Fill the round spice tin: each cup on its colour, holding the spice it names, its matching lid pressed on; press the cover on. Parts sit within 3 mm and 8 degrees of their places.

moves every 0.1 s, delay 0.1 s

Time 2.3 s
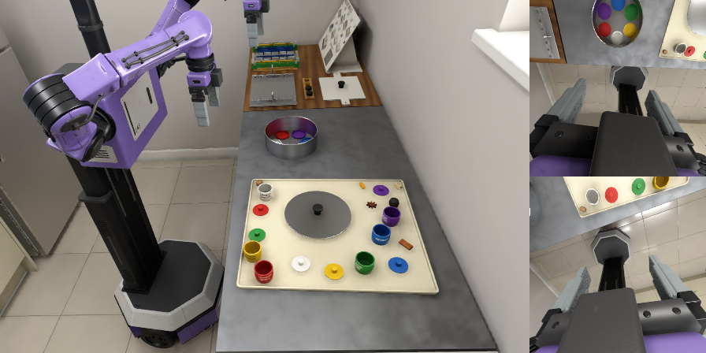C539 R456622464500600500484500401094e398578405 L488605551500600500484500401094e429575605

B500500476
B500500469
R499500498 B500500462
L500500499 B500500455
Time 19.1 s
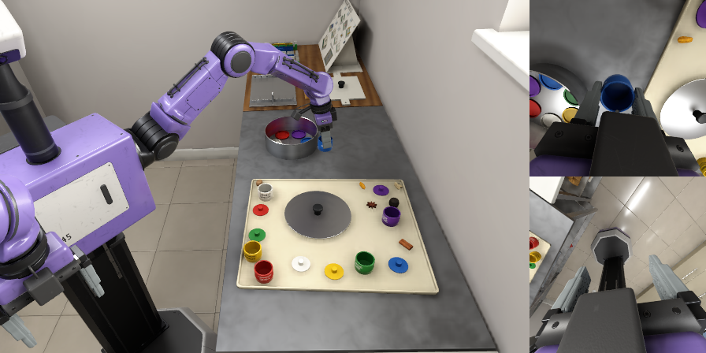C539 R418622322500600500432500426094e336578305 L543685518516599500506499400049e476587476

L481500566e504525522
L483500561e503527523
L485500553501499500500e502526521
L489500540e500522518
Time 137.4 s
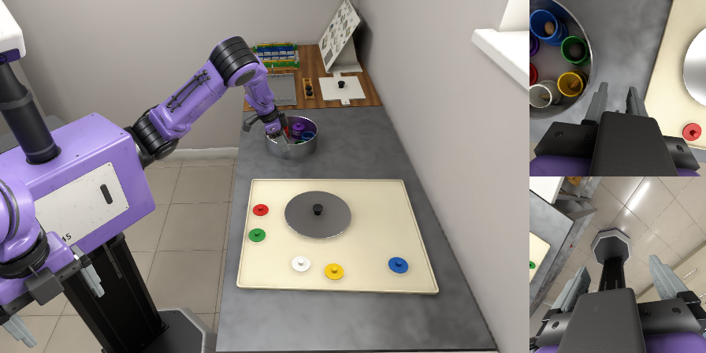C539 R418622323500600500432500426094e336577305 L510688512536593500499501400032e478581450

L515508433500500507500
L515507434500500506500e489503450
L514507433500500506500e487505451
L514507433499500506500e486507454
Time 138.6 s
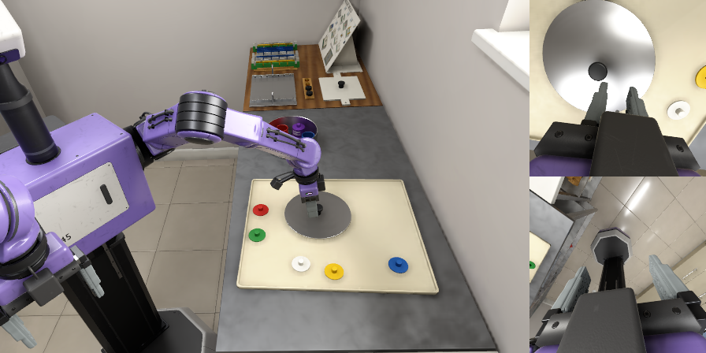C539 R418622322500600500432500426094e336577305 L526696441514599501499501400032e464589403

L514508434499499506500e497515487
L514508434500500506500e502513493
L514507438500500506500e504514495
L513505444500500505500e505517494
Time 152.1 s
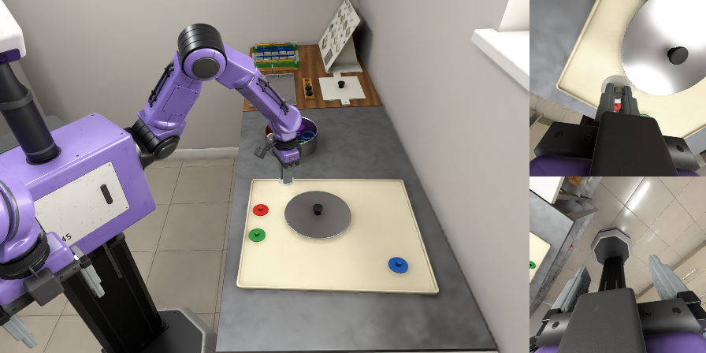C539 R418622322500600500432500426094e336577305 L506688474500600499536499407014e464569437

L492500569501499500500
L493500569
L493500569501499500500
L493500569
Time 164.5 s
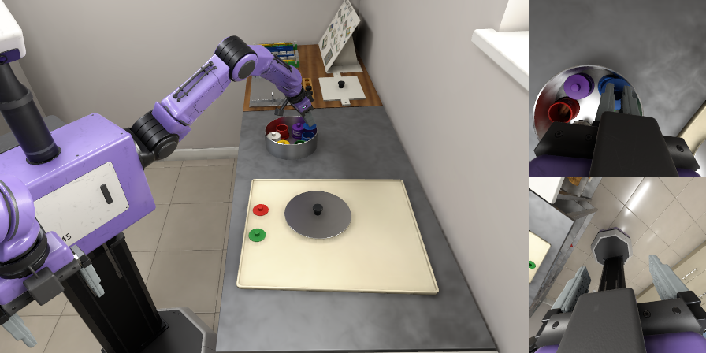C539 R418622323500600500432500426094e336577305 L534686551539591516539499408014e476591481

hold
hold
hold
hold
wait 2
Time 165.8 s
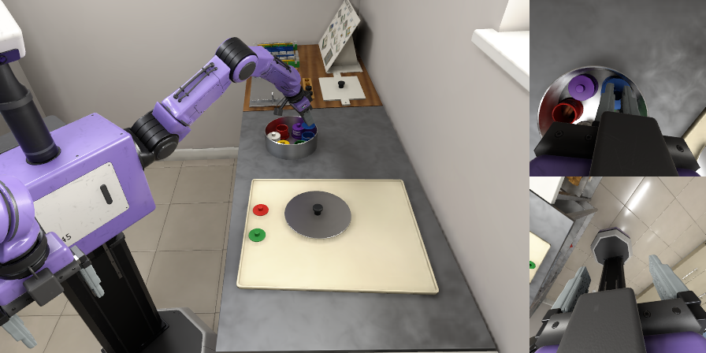C539 R418622322500600500432500426094e336577305 L533688553539591516539500408014e477592482

L501526500
L500520500
L499515500
L499511499
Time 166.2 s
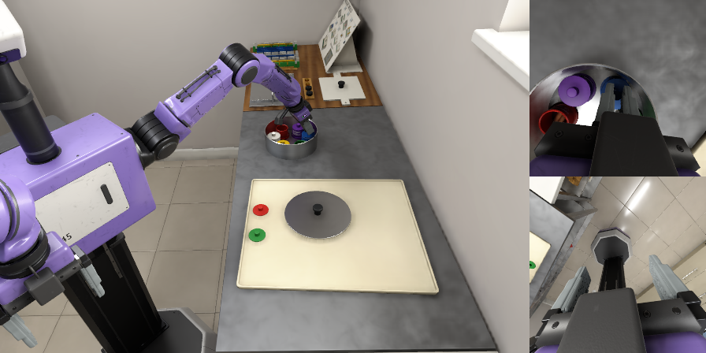C539 R418622323500600500432500426094e336577305 L533698553539591516539500408014e477597485

L499510499
L500511500500499500500
hold
L500510500
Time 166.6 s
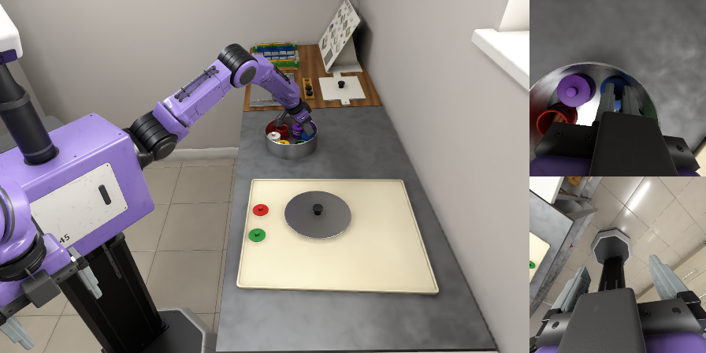C539 R417622322500600500432500426094e336577305 L533698553540590517540500408014e477598486

hold
hold
L500505500
L500501500499500502510
L500500500
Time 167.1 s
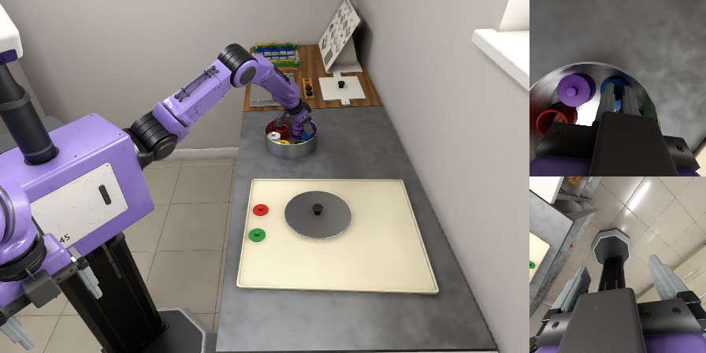C539 R417622322500600500432500426094e336577305 L533698553540590518540500408014e477598486

hold
hold
L499495499
L499483499
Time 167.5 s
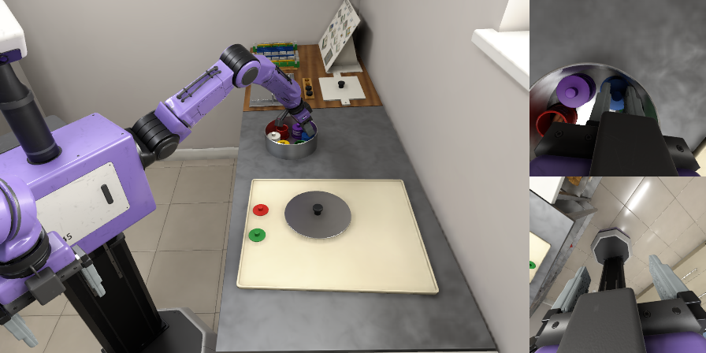C539 R418622323500600500432500426094e336577305 L533698553538591517540500408024e477598486

L499471497
L492467483499500502500
L482473465498499504500e497467467
L474485450497498506500e497467460
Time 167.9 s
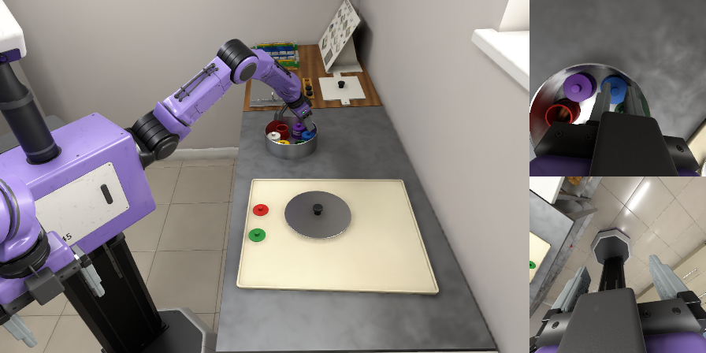C539 R418622323500600500432500426094e336577305 L532691551538591517540500408024e477592482

L470496442497498507508e497471458
L469504439496498508500e495476460
L468508439496498508500e495479461
L468509439496498508500e494482462
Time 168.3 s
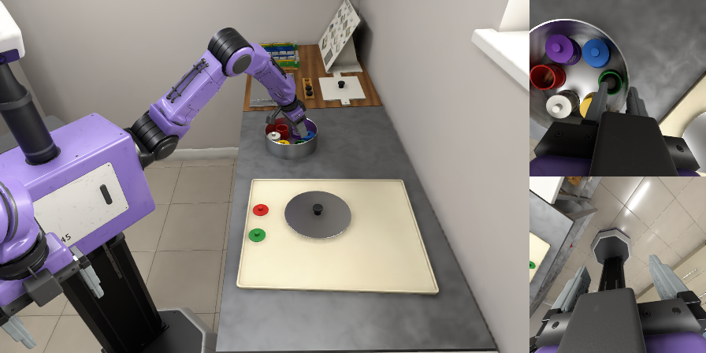C539 R418622322500600500432500426094e336577305 L523687532531594515542500409032e475581468

L468509439496498508500e494485462
L467510439496498508500e493488463
L467511439496498508500
L468512439495499508500
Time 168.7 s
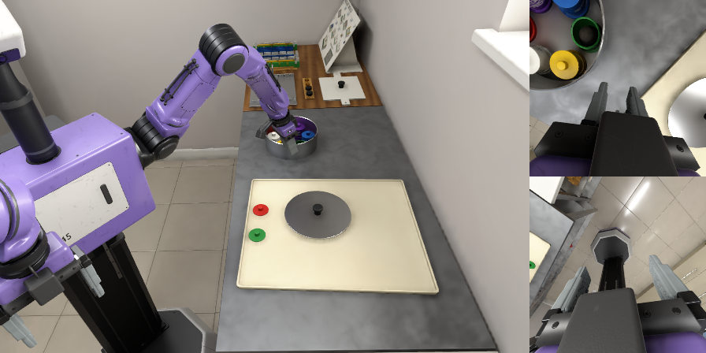C539 R418622322500600500432500426094e336577305 L512690511522597511545500411032e472575454

L468513439495499508500
L468514440495498508500e492496466
L468514439496498508500e492498465
L468514439496498508500e491499467
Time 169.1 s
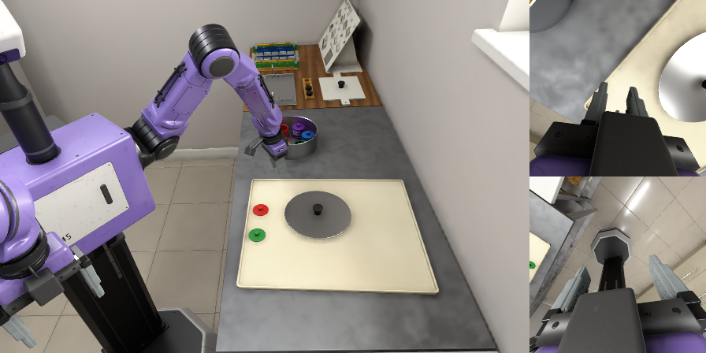C539 R418622322500600500432500426094e336577305 L501694489513599507546500411032e469572443

L469514440496498508500e489499471
L472513447496498507500e490500476
L477511456496499506500e492500481
L483507469497499504500
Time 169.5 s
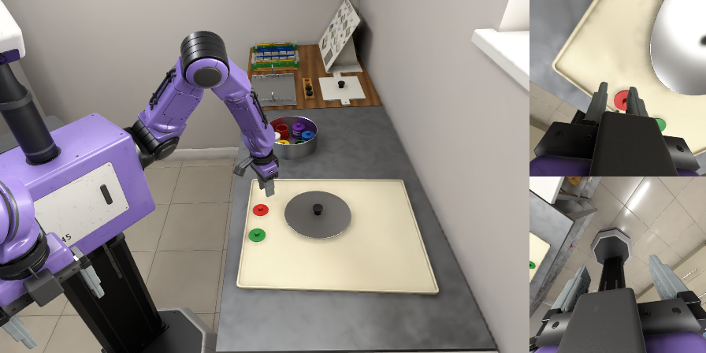C539 R418622322500600500432500426094e336577305 L490699468504600503549501413032e465571431

L489505480
L495502490498500502500
L498501496499500501500
hold
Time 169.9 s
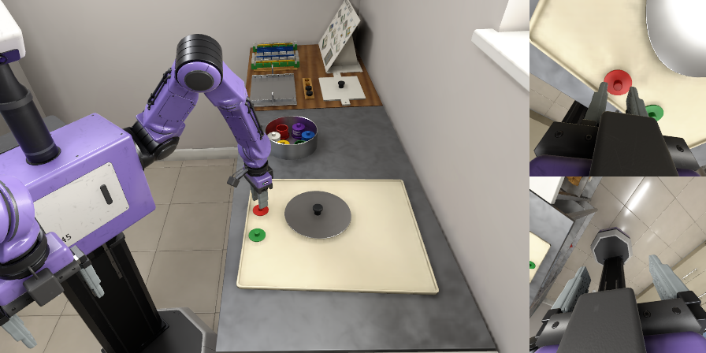C539 R418622322500600500432500426094e336577305 L485701460501600501549500413032e463571428

hold
hold
L500509500
L500517500
L500519500
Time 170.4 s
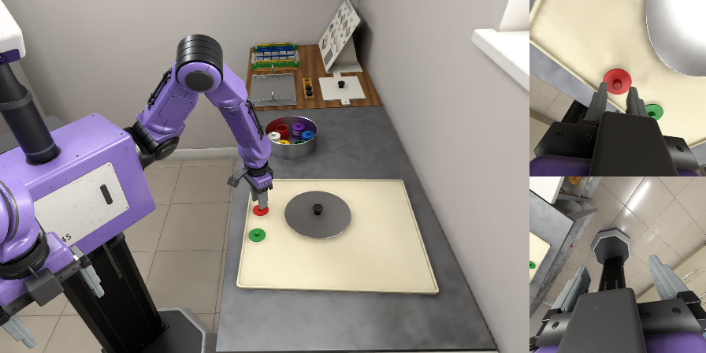C539 R418622322500600500432500426094e336577305 L485702460500600500549500413032e464571429

L500515500
L500508500
L499504500500500500468
L500502500
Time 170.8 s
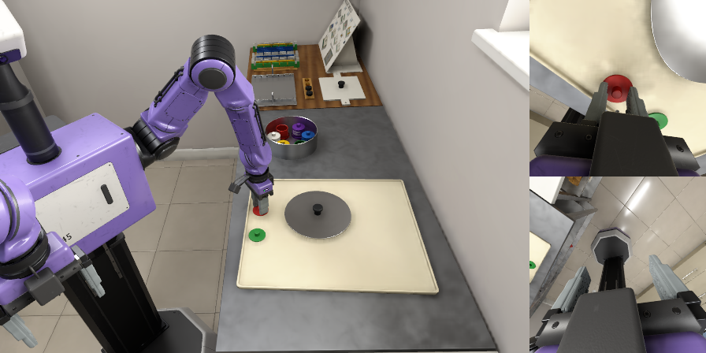C539 R418622323500600500432500426094e336578305 L485708460500600500550500413032e469574434

hold
hold
hold
hold
hold
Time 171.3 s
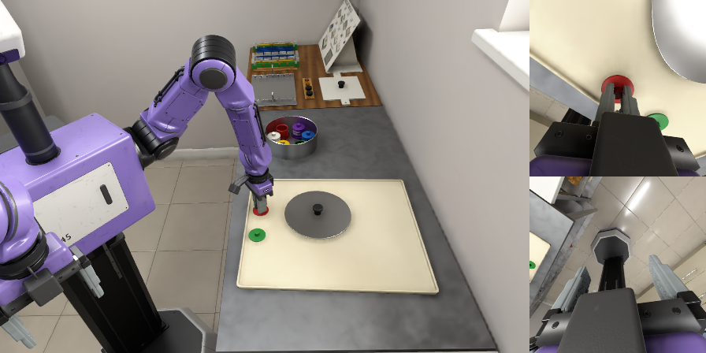C539 R418622322500600500432500426094e336577305 L485708460500600500550500413014e469574434

L500487500
L500471501
L502455508500498500500e463484466
L503449518500494500500e465487470
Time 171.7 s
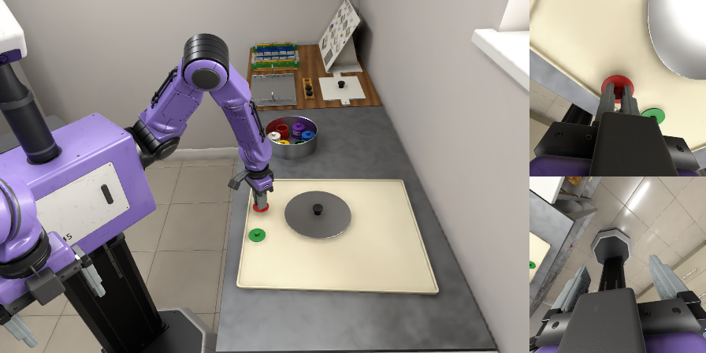C539 R418622323500600500432500426094e336578305 L486702460500600500550500413014e466572431

L506458536500489500500e485494489
L510473552500484501500e507501509
L513488563500481501500e525508525
L514497567500480501500e532512533
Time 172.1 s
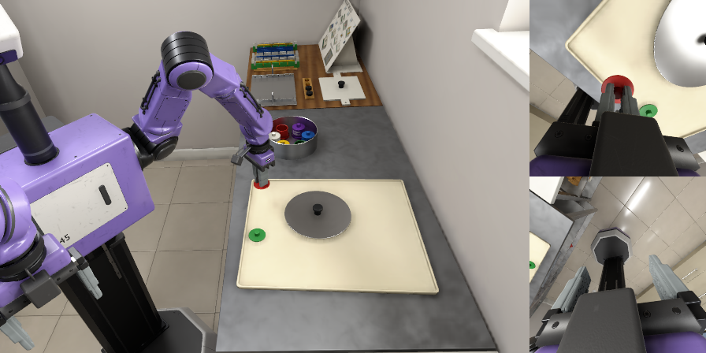C539 R417622322500600500432500426094e336577305 L488688473500600500561499421014e459569426

L513500568501480500500e533515537
L512500567501480500500e531517539
L512499567501479500500e527519540
L513499567501479500500e524520542
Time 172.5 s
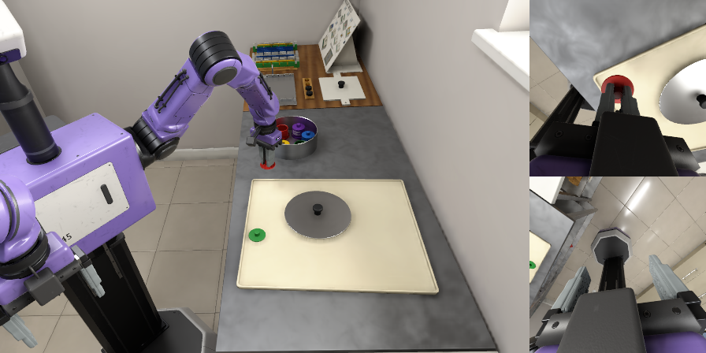C539 R418622322500600500432500426094e336577305 L493688496500600499579500438014e470573439

L513500568501479500500e521522543
L513501568501480500500e518523544
L513500567501480499500e515525545
L513500567501480499500e512527545
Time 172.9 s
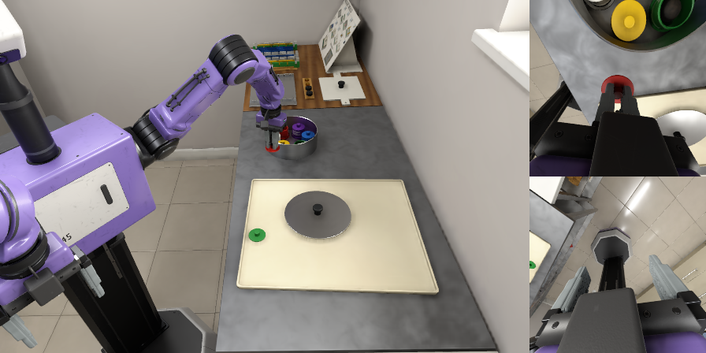C539 R418622323500600500432500426094e336578305 L497688520499600499592500460014e478581454

L513499567501480499500
L513500567501480500500
L514500567501479500500
L513501565501480499500
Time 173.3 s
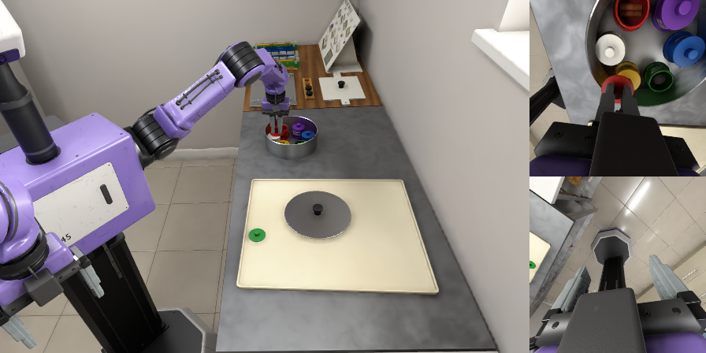C539 R418622322500600500432500426094e336577305 L502688544499600499599500484014e481591471

L512500559501482499500
L509500549501485499500
L507500535501489499500
L504500522501493500500
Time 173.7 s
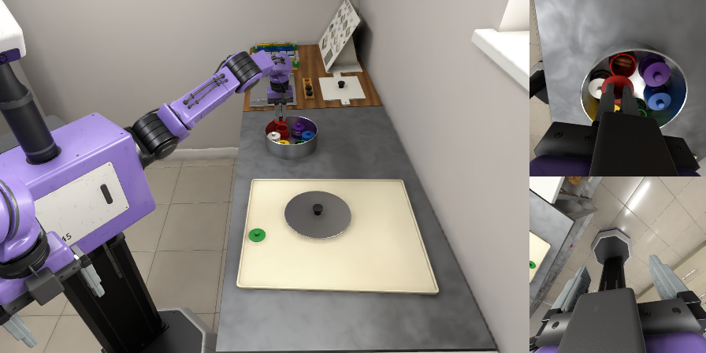C539 R418622323500600500432500426094e336577305 L506688564500600499600500505014e479604488

hold
L501500504
hold
hold
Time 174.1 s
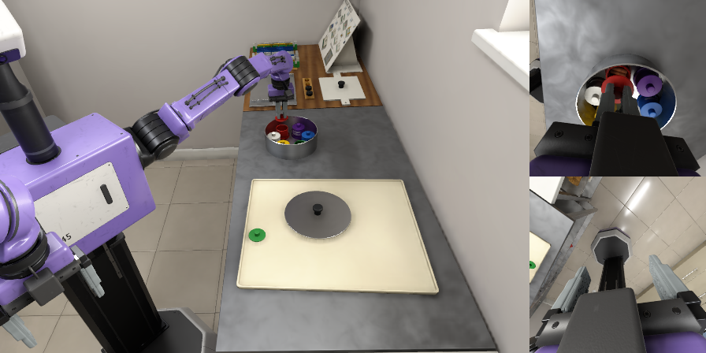C539 R418622322500600500432500426094e336577305 L507688567500600500600500509014e477609493

hold
L500512500
L500523500
L500529500
L501526501500500499500
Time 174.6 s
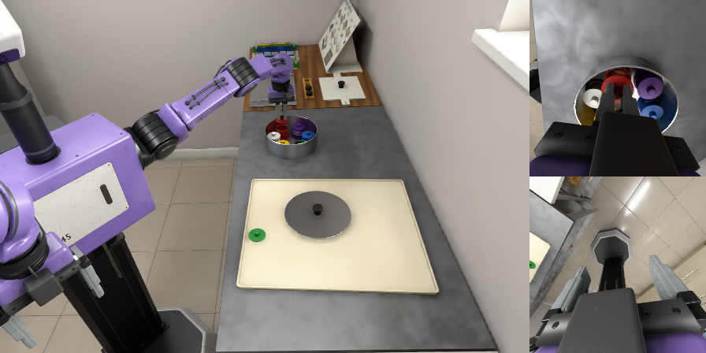C539 R418622322500600500432500426094e336577305 L507691567499600500600501509014e477610494

L500520500
L500514500
L500511500
L500510500
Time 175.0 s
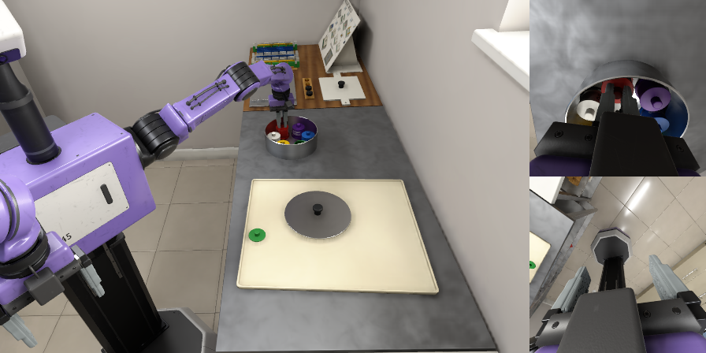C539 R418622323500600500432500426094e336577305 L507699568500600500600500509014e476614495

L500511500
hold
hold
L500505500
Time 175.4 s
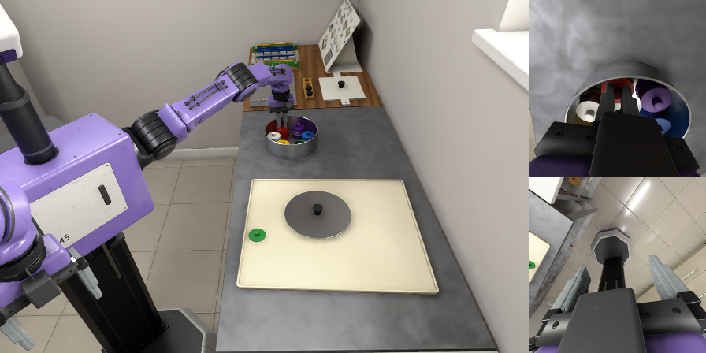C539 R417622322500600500432500426094e336577305 L507700568500600501600500509014e476615496

L500500500499499500510
hold
L501498501
hold
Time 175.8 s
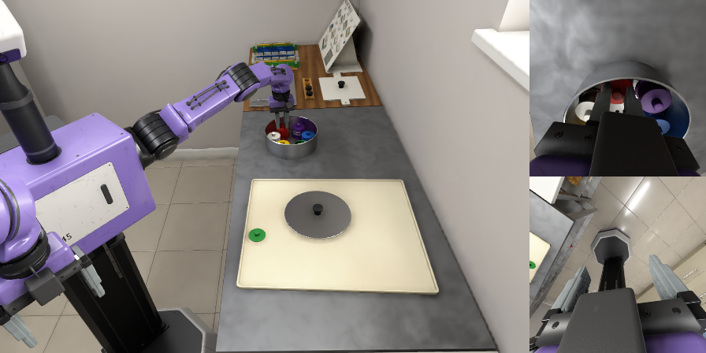C539 R418622323500600500432500426094e336577305 L507700568500600500600500510024e476614495

L499495500
L499483500
L500470498500502500500
L499466490501507500500
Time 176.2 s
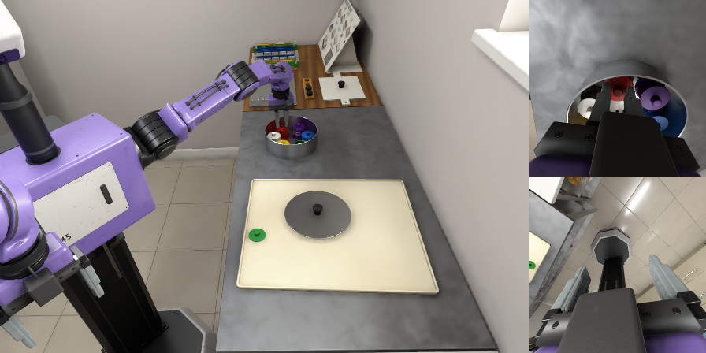C539 R418622322500600500432500426094e336577305 L507697568500600500600500510024e476614495

L496471481501514500500
L495482473502519500500
L494492470502522501508e509475470
L495499469502523501500e508478470
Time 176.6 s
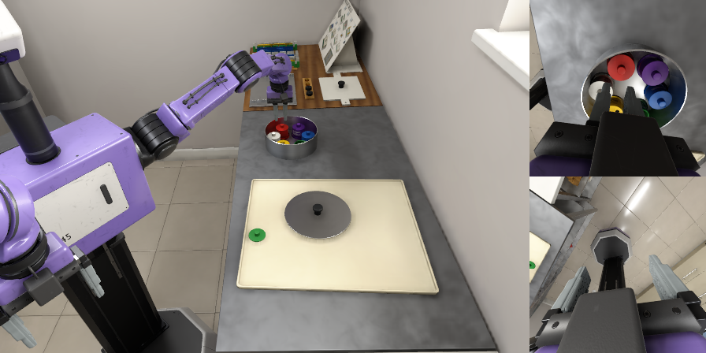C539 R418622322500600500432500426094e336577305 L506687561501600502600499493024e478603488

L494501469501523500500e506480472
L495501469501523500500e503480474
L494501469501523500500
L494500469502523500500
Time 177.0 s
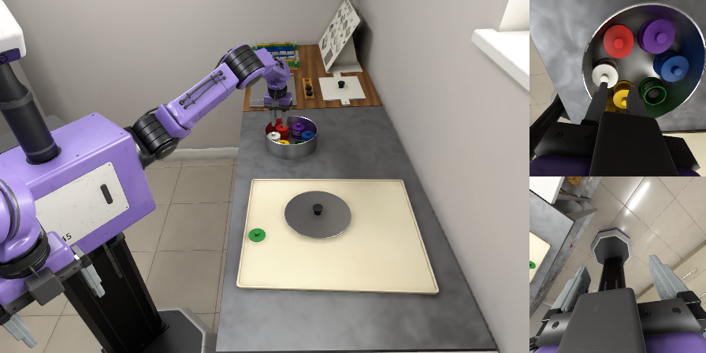C539 R418622323500600500432500426094e336577305 L504688550502600504594500465032e481595477

L494501468502523499500
L495501468502523499500
L495501469501523499500
L495501469501523499500
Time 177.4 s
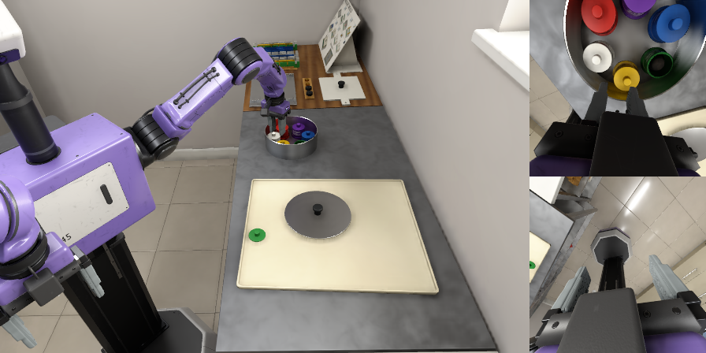C539 R418622322500600500432500426094e336577305 L502688539504600506580500440032e480588469

L495501469501523499500
L495501468501523499500
L495501468501523499500
L494501469501523499500e489485486
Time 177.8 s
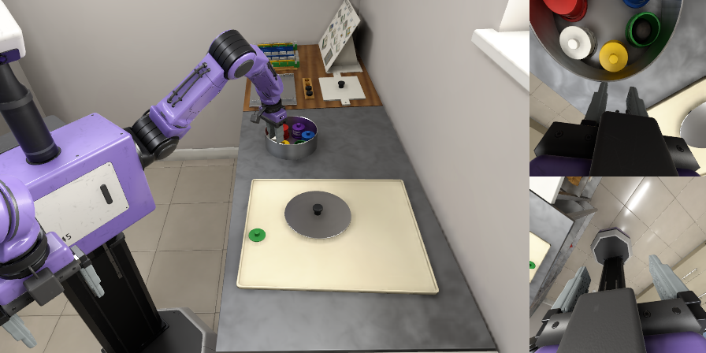C539 R418622322500600500432500426094e336577305 L500688528508600506559500419032e477581463

L495501468501524498500e488485488
L495502469500523498500
L495502468500523498500
L494503468500523499500
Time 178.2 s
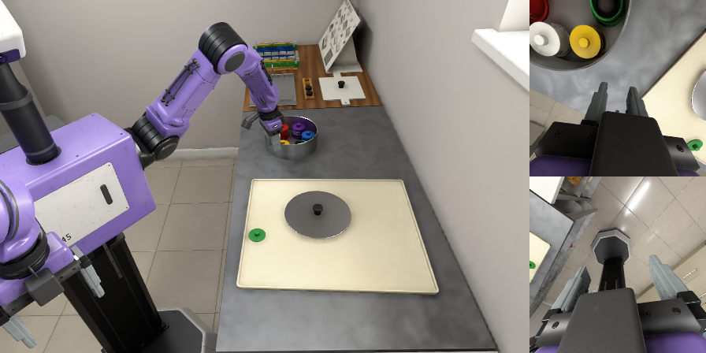C539 R418622322500600500432500426094e336577305 L499689516511599504534500406032e472576459

L494503468500523499500
L495503468500523498500e487489495
L495503468500523498500e491491491
L495504468500523498500e493493489
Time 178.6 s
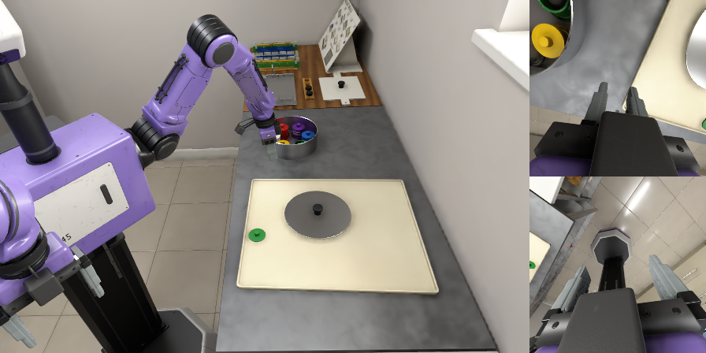C539 R418622322500600500432500426094e336577305 L497690505514599501505500400032e467571457

L495504468500523498500e495495488
L495505467499523498500e495496489
L495504468499523498500e496497488
L494505468499523498500e495496491
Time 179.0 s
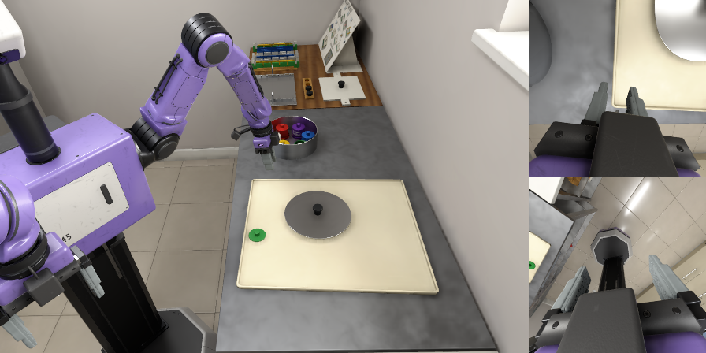C539 R418622322500600500432500426094e336577305 L495692493516599496477500403032e465568453

L494504468499523498500e496496491
L494505467499523498500e496497491
L494504467499523498500e495497493
L494505467499523499500e495497494
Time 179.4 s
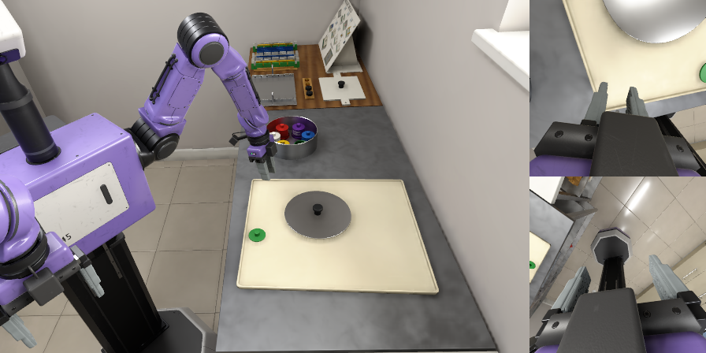C539 R418622322500600500432500426094e336577305 L493693482517598491450500413032e463567449

L494504467499523499500e498499490
L494504468498523499500e499499490
L493504468498523499500e498499494
L494504467498523499500e496498498
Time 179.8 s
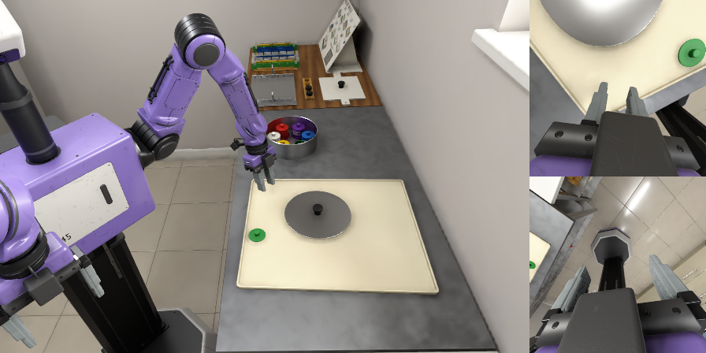C539 R418622322500600500432500426094e336577305 L491695470515598485428500431032e462567446

L493504467498523498500e496498500
L493504468498523498500e497498500
L493505468498523499500e498499499
L494505468498523500500e499500498
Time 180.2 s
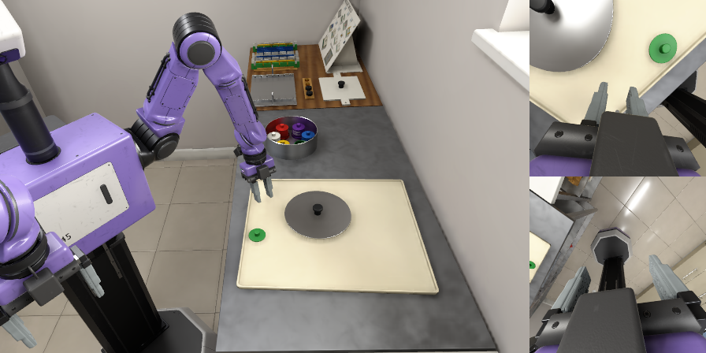C539 R418622322500600500432500426094e336577305 L488696458511597479411501454032e461566445

L494504468498523500500e500501497
L493504468497523499500e501501496
L492504468497523499500e502501495
L492504468498523500500e502502494
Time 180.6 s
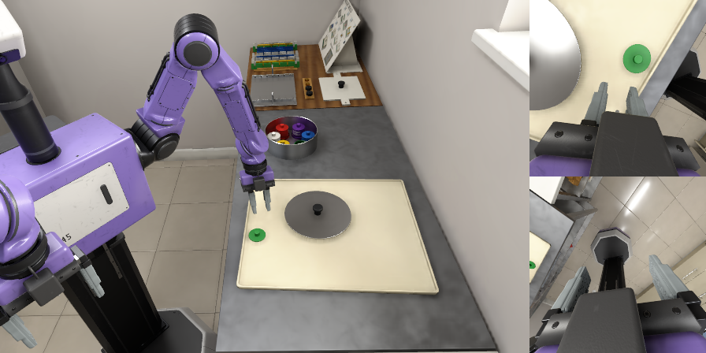C539 R418622322500600500432500426094e336577305 L486698447505597474402500481032e460566444

L493504468498523500500e502502492
L494504472498521500500
L494503476498517500500
L496502483498512500500
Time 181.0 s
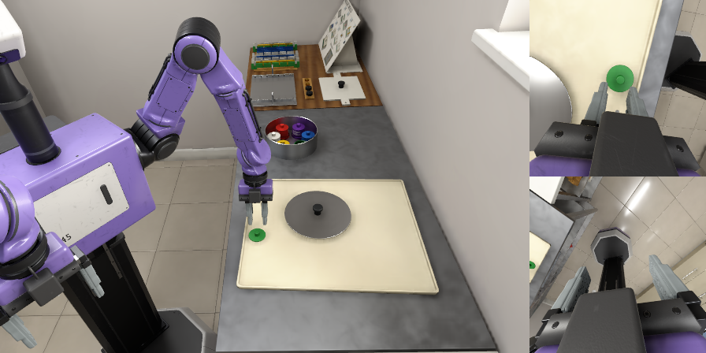C539 R418622322500600500432500426094e336578305 L484700436498596472400500509032e461567441

L497501490499508500500
L499500495
hold
L500500499
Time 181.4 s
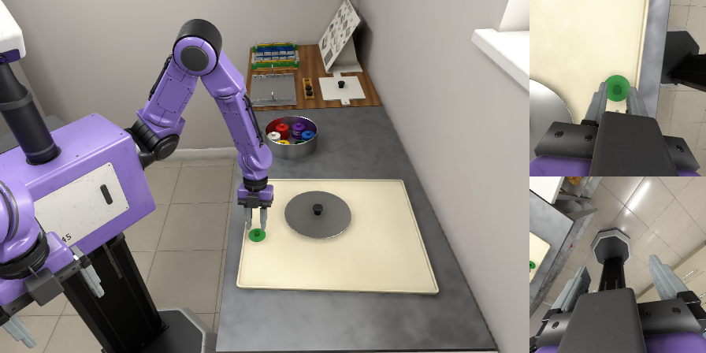C539 R418622322500600500432500426094e336578305 L483700432495596471402500518032e462567439

hold
hold
L499509501
L499517501
L499519501
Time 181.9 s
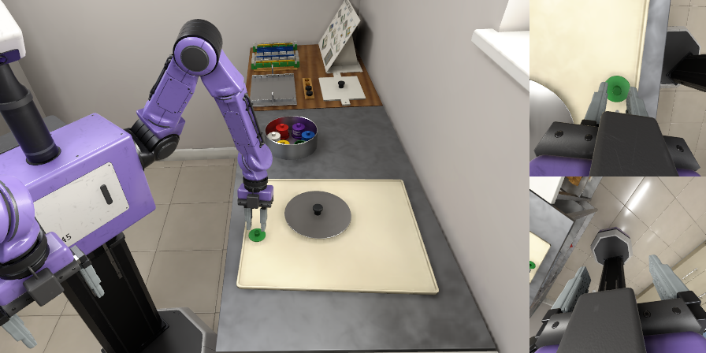C539 R418622322500600500432500426094e336578305 L483701432495596471402500518032e462568440

L500515501
L501509500
L500505500500500500468e505504500
hold
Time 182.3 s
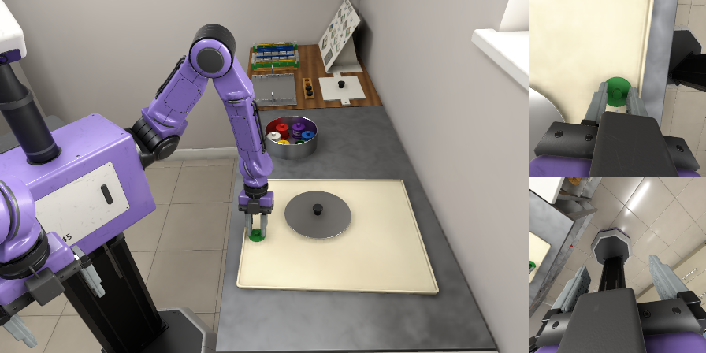C539 R418622323500600500432500426094e336578305 L483707433495596471402500518032e468572445

L500501500
L500501500
hold
hold
L500486500
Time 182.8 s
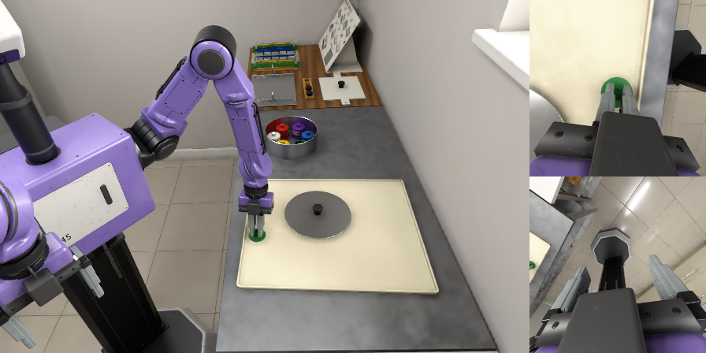C539 R418622322500600500432500426094e336578305 L482707432495596471402500518013e469572444

L501470501
L503454508500497500500
L506450519500494500500e453475477
L513459535500488500500e470485489
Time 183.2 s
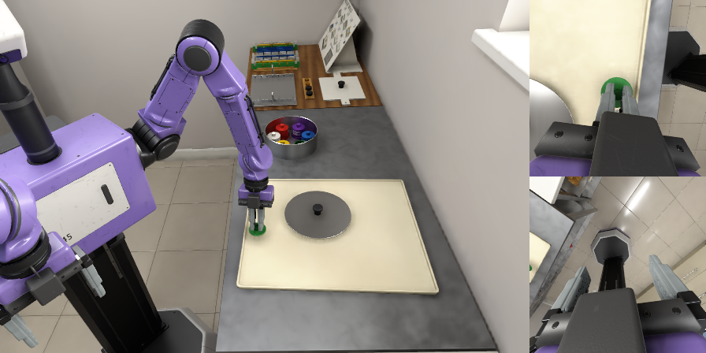C539 R418622322500600500432500426094e336578305 L483698433495596471401500517013e460566439

L520474550500483501500e492495503
L525488560500480501500e511503516
L527497564500479501500e520508523
L526500565500479500500e523510526
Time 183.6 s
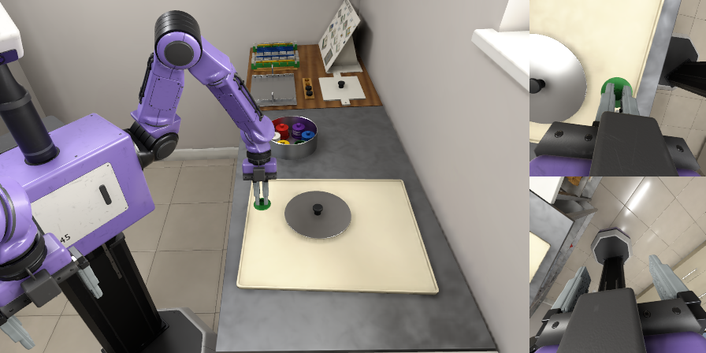C539 R417622322500600500432500426094e336578305 L489687448501595470400500499013e454563439

L525500565501478500500e524512527
L525499565501478500500e523513527
L525500565501478500500e521515528
L526501566501478500500e520517529
